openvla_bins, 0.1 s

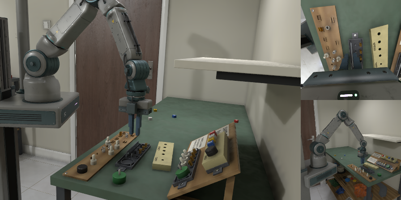R -57 115 865, -5 98 20, 95 11 -29, 14. Base. Camera 1164, 6 -98 -20

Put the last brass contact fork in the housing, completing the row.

118 124 145 128 128 128 32 128 128 128
